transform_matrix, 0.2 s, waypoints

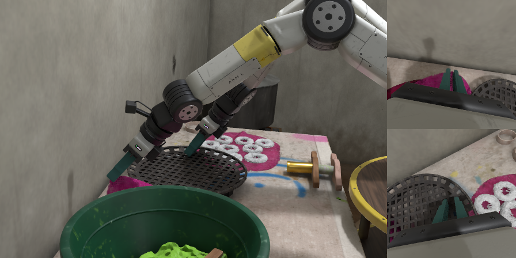R 732 -262 49, 53 -17 -83, -30 -96 0, 21. L 868 82 108, 63 -5 -78, -8 -100 0, 9. Camera 534 1082 600, 13 -93 -33, -99 -16 4
right matrix: 0.794 -0.296 0.531 0.732 -0.244 -0.955 -0.168 -0.262 0.557 0.004 -0.830 0.049; gripper: 0.021
left matrix: 0.773 -0.084 0.629 0.868 -0.066 -0.996 -0.052 0.082 0.631 -0.001 -0.775 0.108; gripper: 0.009

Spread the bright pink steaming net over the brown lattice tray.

left matrix: 0.774 -0.084 0.628 0.866 -0.066 -0.996 -0.052 0.099 0.630 -0.001 -0.777 0.148; gripper: 0.005
